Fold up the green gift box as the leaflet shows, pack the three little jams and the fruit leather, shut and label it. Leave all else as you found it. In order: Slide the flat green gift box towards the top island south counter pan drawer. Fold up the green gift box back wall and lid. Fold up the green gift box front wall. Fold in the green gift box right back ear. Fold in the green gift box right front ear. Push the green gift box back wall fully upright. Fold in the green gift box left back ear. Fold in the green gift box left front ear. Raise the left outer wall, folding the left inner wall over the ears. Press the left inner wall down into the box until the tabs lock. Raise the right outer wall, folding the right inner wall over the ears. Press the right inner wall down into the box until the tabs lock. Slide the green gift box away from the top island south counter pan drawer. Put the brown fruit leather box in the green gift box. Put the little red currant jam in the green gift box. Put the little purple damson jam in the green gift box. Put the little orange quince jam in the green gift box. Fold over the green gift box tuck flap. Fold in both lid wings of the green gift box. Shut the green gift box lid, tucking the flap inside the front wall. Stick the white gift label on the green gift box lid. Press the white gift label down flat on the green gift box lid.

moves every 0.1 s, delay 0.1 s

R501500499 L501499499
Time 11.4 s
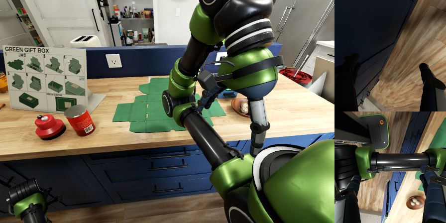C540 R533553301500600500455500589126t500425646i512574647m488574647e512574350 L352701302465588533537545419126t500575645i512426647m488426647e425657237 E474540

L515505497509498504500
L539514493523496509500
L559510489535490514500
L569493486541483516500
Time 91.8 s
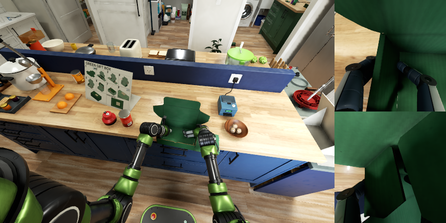C550 R537696373452569554421492440059t500462646i512538647m488538647e558659246 L493694375496577564597519483028t500523645i512479646m488479646e453659261 E508550

Li500501500m500498500
Lt500495498i500506498m500503499
L498501501499500499500t500486495i500512496m500509497
L496500501499500497500
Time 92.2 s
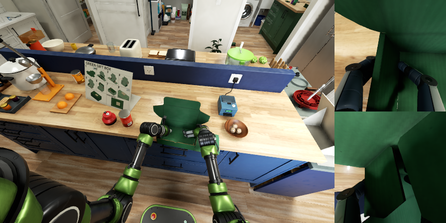C550 R538696373452569554421492440059t500462646i512538647m488538647e558659246 L493694375496577563597519483030t500525645i512479646m488477646e453659261 E508550

L494499501499500496500t500487496i500513496m500508498
L494498501499500495500t500486495i500515495m500508498
Rt500500499 L495498501499500494500t500483494i500515495m500508498
L495498501t500481492i500515494m500508497
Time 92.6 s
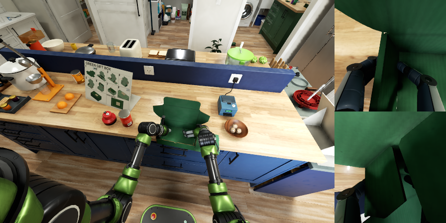C550 R537696373452569554421491440059t500462646i512539647m488538647e558659246 L492694375499578562597515483022t500522644i512483645m488484644e452659261 E508550

Rt500499500 L497498500500500497500t500481492i500514494m500508497
Lt500480492i500517494m500511496
Lt500484494m500511497
Ri500513501 Li500517494m500512496
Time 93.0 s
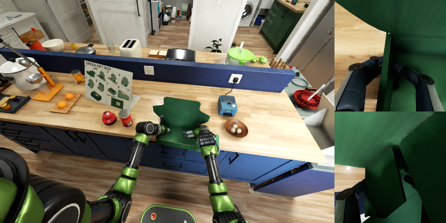C550 R538696372452569554421491440060t500461645i512539647m488538647e558659246 L491694375502579562598511483008t500513641i512488644m488488643e452659261 E508550

Lt500489496i500518493m500512496
Lt500488495m500512495
Ri500513502 Lt500487495i500518492m500512495
L501500499501501498500t500488496i500515494m500511496
L500502497506501489500t500492498i500512496m500508497
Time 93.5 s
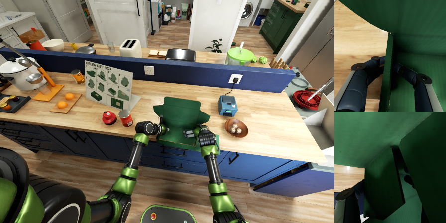C550 R538696373452569554421492440060t500461645i512539646m488538647e558659246 L491694375502579562598511483004t500511642i512490645m488490644e452659261 E508550

L499504496511501480500t500494498i500511496m500507497
Ri500513503 L498507498513500481500t500497499m500506497
L499510500511500487500t500498500m500506498
L501513501509500494500i500509496m500505498
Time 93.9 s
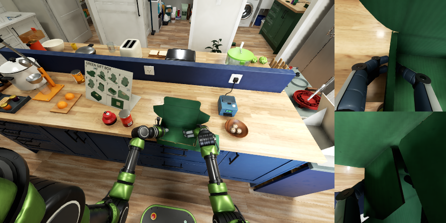C550 R538696373452569554421492440060t500460645i512538646m488538647e558659246 L491694375515571569598497483005t500511643i512490646m488489644e451660255 E508550

Rt500501500 L502516502508500497500t500498500i500508497m500505499
L502519503509501498500t500496498i500505498m500503500
L502522504511501498500m500502500
Lt500494498i500506498m500504499
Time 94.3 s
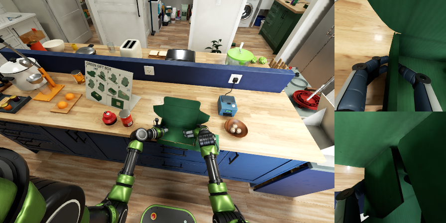C550 R537696373452569554421492440060t500460645i512538647m488538647e558659248 L491694377516567572598493484006t500512644i512490645m488488644e450660255 E508550

Rt500502500 L502523503
Lm500504499
Ri500515501 Lt500494498
hold
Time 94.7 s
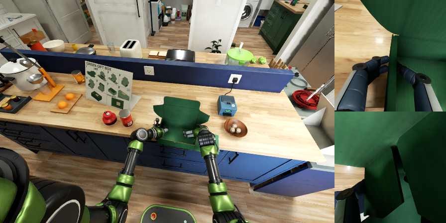C550 R537696374452568555421492440060t500461646i512538647m488538647e558659249 L490694378515564575598499481006t500513644i512490646m488489645e450660256 E508550

hold
L503519501504499496500t500497499i500503499m500501500
L503514501503498501500t500499500i500500501m500499500
L504508502502499504500t500501500i500498500m500498500
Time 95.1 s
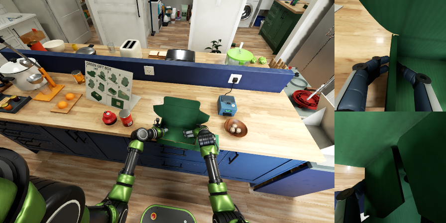C550 R537696374452569555421492440060t500461646i512538647m488538647e558659248 L490694378514566574598500482006t500513644i512490646m488490645e450660256 E508550

Ri500514501 L503501502504500508500t500503500i500497500m500497500
Ri500514501 L503491502506500507500t500504500i500496500m500496500
L502482500507499504500i500496500
L500473495510500500500i500496500m500497500
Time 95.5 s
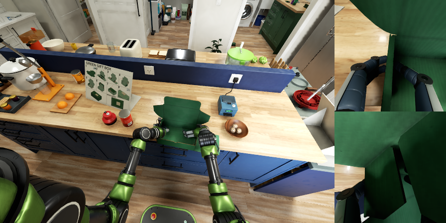C550 R538695372452569554421492440060t500462645i512539646m488538647e558659246 L491693376509567573598507482013t500517644i512487646m488486645e451660255 E508550

Rt500499500 L498467490514501497500
L497465486519501496500i500497500
Ri500512502 L498465484522501495500t500502500i500497500m500497501
Ri500512502 L509470488522501495500i500497500
